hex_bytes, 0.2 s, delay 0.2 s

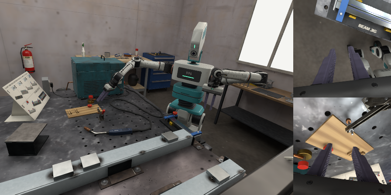R -339 599 1281, -57 82 -4, -26 -23 -94, 48. L 492 489 1069, 0 100 -1, -86 1 52, 31. Base. Camera 719, 4 39 92, 100 -10 0

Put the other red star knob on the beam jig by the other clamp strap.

72475794781373B67D9F3800800800800800800C24800800800
